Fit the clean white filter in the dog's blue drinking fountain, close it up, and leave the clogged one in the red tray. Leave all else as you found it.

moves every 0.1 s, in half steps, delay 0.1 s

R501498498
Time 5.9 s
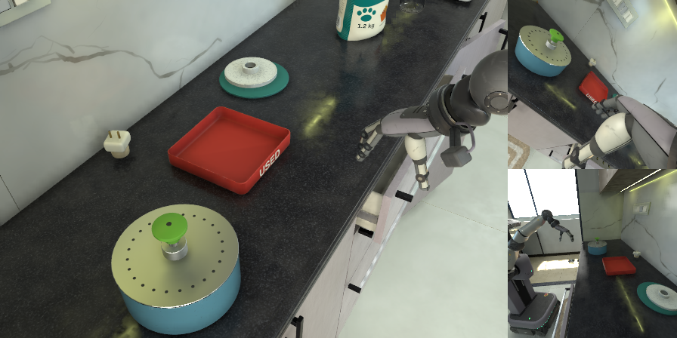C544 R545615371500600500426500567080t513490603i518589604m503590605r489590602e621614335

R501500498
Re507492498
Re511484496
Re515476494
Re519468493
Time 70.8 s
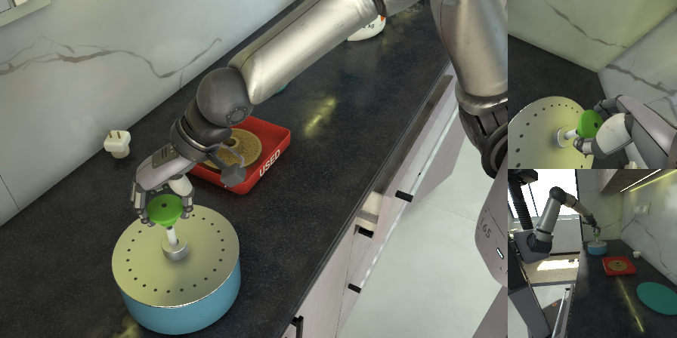C544 R465624359499600497401498486031t513515604i520561605m505556605r492536547e552548387

R503524500
R501520498
R501518498
hold
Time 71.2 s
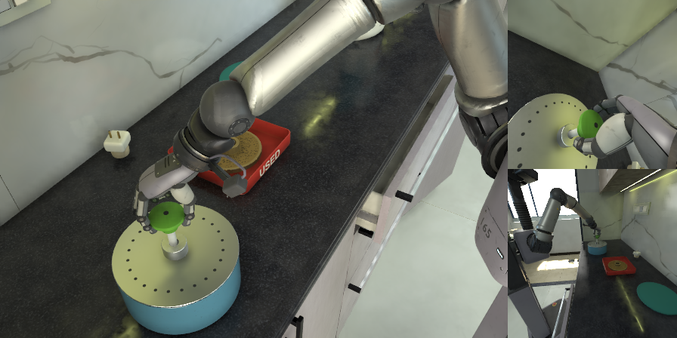C544 R465628359498600497401497486031t513515604i520561605m505556605r492536547e551549386

hold
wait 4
Rt500507499i500496499m500497499
R501498498t500501500i500499500m500499500
Rt500499500i500502500m500501500
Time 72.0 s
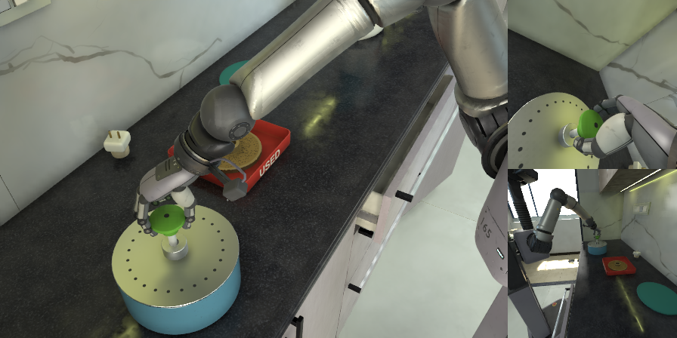C544 R465629359498600497401497486031t513515604i520561605m505556605r492536547e550549385

R501496498t500498500i500503500m500503500
Rt500497500i500504500m500504500
Rt500493500i500508500m500513500r500499502
R501494498t500486500i500513500m500518500r500499504
R501490498t500490500r500498506
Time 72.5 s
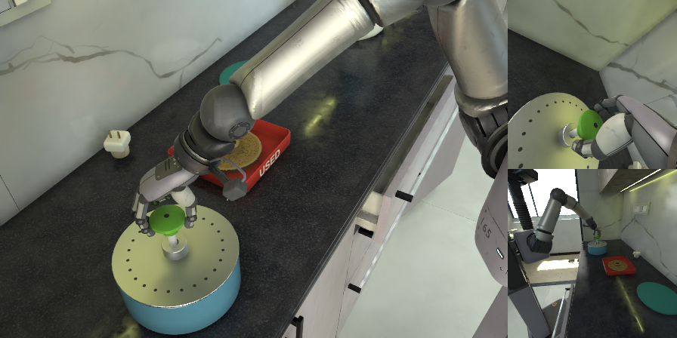C544 R465628359498600497401497486042t513510604i520566605m505562605r492535547e550549385

R501476498501500498500t500496500r500499505
R503462500m500503500r500499504
R513448500503500497500r500500503
R527444502
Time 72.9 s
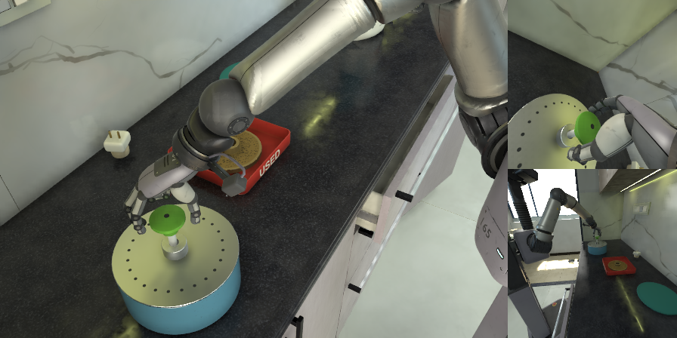C544 R465626359498600497401498485063t512501604i520577605m505577605r492534553e551548386

R547460503504500498500
R560484503504500498500
R550510503
R531528500
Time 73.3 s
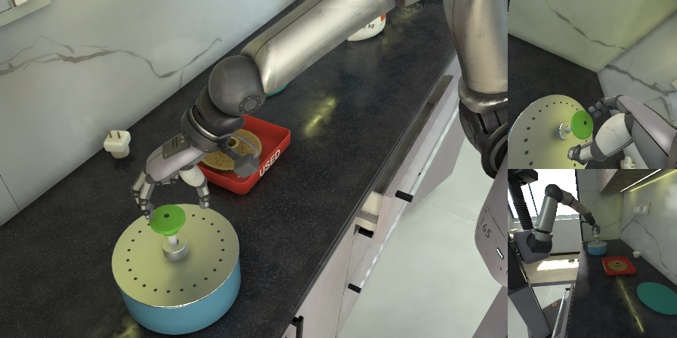C544 R470619359499600499401499485063t512502604i520577605m505577605r492534555e557545387

R511538499
R503542500
R501544498
R501544498
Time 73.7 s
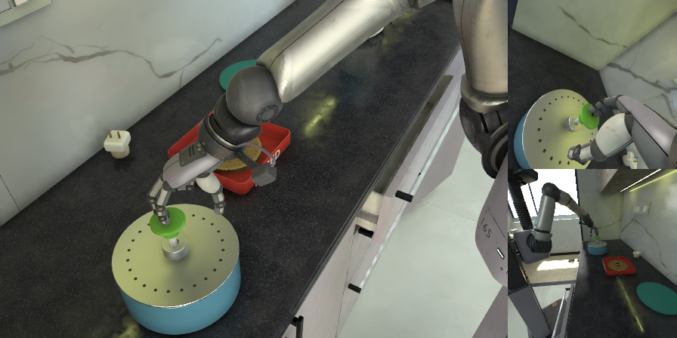C544 R474624360499600500401499486063t512502604i520577605m505577605r492534555e559544385

R503544497
R501544498
R503544500m500499502
Rm500498503
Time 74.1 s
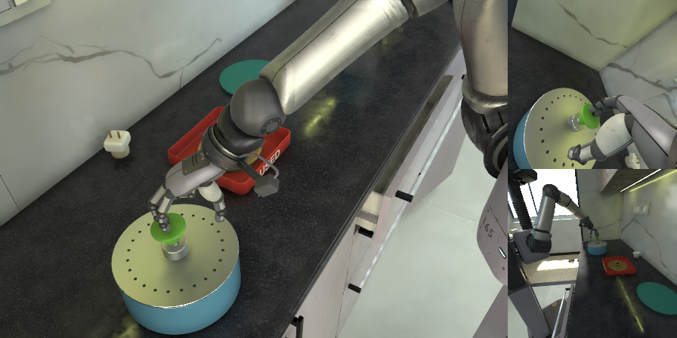C544 R474627359496600499401496485064t512502604i520578605m505579603r492534555e558545383

Ri500498501
R502540501m500495504
Ri499496501
Rm500494505
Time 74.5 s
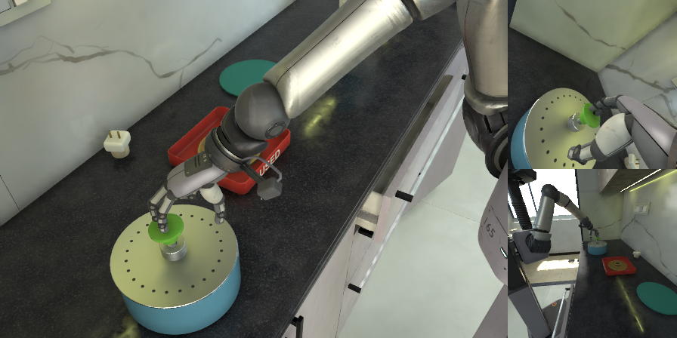C544 R473627359493600499401493486066t512502604i520580605m505581603r492534555e558545382

Ri499495501m500493505
Rm500493505
R502538501m500493505
R503526500i500496500m500492504
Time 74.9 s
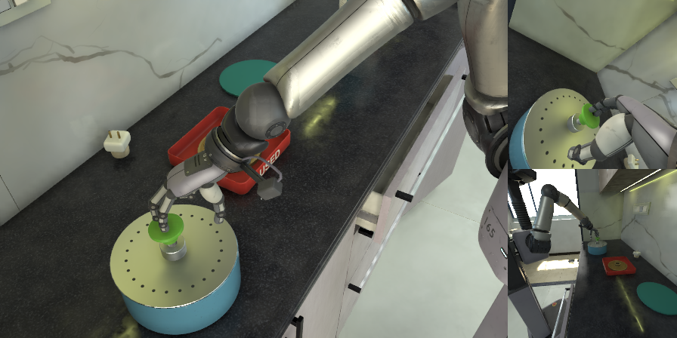C544 R473627359492600499401492486064t512502604i520577606m505579604r492534555e558545381

R504506501
R504472501
R509436502502500486500i500502500m500492503
R516402503
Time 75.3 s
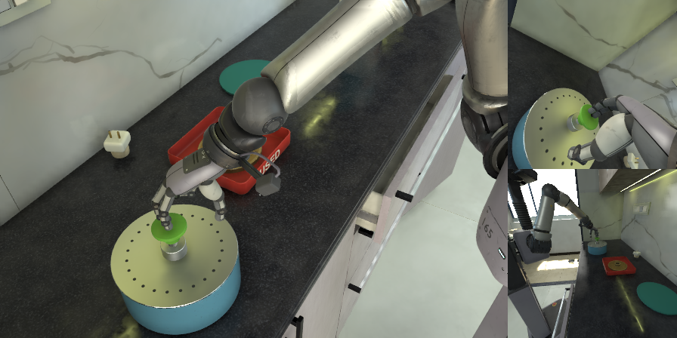C544 R474625359497600500401497486060t512502604i520574606m505574608r492534555e559544383

R527382502i500503500m500502499e549476547
R531396503m500505497
R527420502m500505497
R516452500
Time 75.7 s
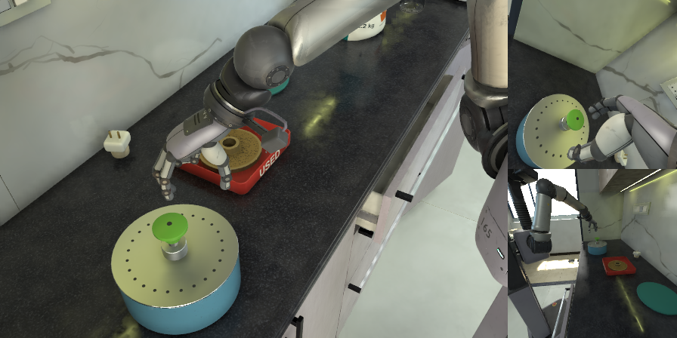C544 R477609360499600500401499486062t512502604i520577606m505575606r492534555e565541389

Rm500502499
hold
R501498498
hold
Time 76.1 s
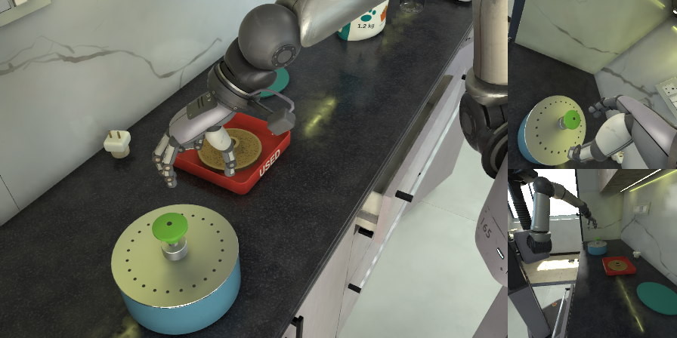C544 R479604360500600500401500486063t512502604i520577606m505577605r492534555e568540391

hold
hold
hold
hold
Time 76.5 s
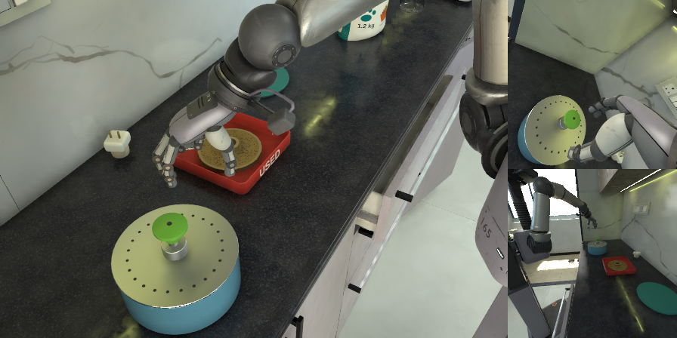C544 R479605360500600500401500486063t512502604i520577606m505577605r492534555e568540391

hold
hold
hold
hold
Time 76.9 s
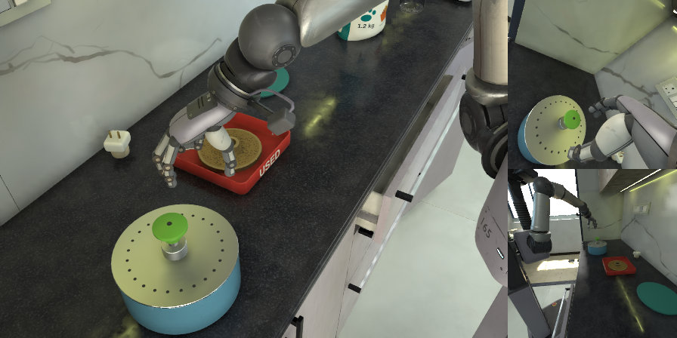C544 R479605360500600500401500486063t512502604i520577606m505577605r492534555e568540391

done
